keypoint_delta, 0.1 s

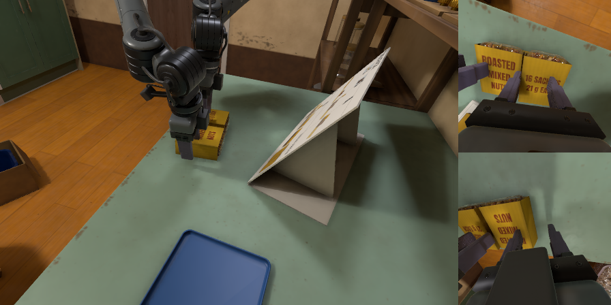R -62 385 495, 4 97 23, -15 23 -96, 54. L -41 372 629, -2 100 -9, 15 9 98, 54. Base. Camera 432, 5 63 78, 100 -8 0

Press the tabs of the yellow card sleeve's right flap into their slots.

R499502502500503493501500502 L501502512503498513502502504 B500500500
